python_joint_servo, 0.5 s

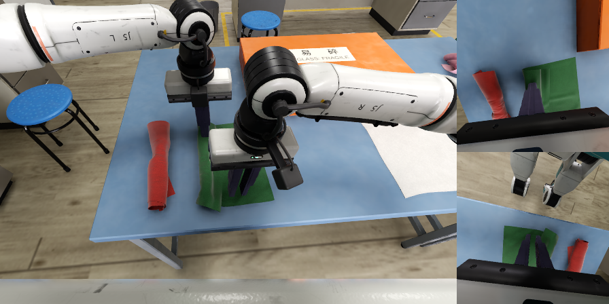R joints 77 23 -80 118 -98 93 -96, 333 -20 53, -2 12 -99, -16 98 12, 14. L joints 93 17 -99 81 -86 83 68, 503 60 40, 0 1 -100, 8 -100 -1, 0. Torso joints 300. Base. Head 0 55. Camera 142 0 459, 57 0 -82, 0 -100 0
right.servo_j([1.340, 0.410, -1.396, 2.068, -1.708, 1.623, -1.674])
right.gripper.move(0.014)
left.servo_j([1.623, 0.303, -1.732, 1.414, -1.498, 1.441, 1.187])
left.gripper.move(0.000)
torso.move(0.300)
base.move(0.000, 0.000, 0.000)
head.move(-0.001, 0.959)

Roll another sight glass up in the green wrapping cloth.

right.servo_j([1.195, 0.813, -1.194, 2.182, -1.558, 1.377, -1.947])
right.gripper.move(0.033)
left.servo_j([1.619, 0.302, -1.735, 1.411, -1.499, 1.439, 1.184])
left.gripper.move(0.004)
